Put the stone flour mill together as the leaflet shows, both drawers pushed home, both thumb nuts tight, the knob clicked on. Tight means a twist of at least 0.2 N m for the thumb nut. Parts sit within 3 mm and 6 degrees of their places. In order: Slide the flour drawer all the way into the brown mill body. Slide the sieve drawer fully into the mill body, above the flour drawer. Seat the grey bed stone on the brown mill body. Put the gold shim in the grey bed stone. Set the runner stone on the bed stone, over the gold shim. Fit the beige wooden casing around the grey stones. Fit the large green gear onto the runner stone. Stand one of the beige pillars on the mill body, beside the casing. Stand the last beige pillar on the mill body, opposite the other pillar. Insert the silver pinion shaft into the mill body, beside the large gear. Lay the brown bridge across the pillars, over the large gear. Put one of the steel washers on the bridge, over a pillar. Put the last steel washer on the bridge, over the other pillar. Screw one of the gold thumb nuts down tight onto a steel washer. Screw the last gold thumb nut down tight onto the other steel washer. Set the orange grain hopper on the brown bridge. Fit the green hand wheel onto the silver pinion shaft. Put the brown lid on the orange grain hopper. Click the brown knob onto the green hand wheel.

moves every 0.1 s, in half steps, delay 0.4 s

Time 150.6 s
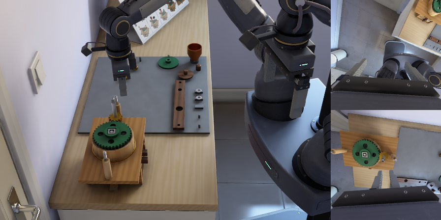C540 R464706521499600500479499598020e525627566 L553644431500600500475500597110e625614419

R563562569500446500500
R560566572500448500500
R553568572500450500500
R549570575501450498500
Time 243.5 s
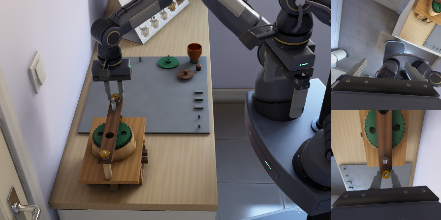C540 R454718528501600501400500509025e514641574 L553643432500600500475500597110e624614419

R501500498499612502500e505488485
R501500498499612502500
R501500498501612502500
R501500498501614502500
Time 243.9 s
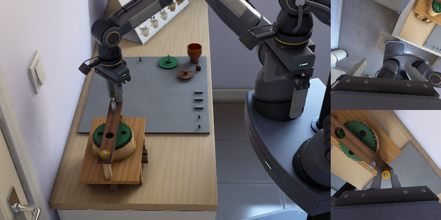C540 R454719528500600501436499577025e516637570 L553644431500600500475500597110e625614419

R500500500501614502500
R500500500501612502500e505490483
R500500500501612502500
R500500500501610502500
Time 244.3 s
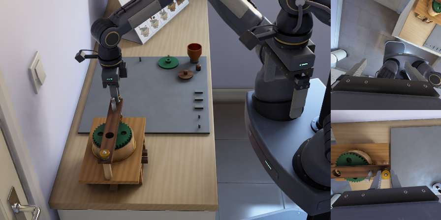C540 R454719528501600501500499600025e517635566 L553643431500600500475500597110e625614419

R500500500501612502500
R500500500501614504500
R500500500501614504500
R500500500501612502500e504492480
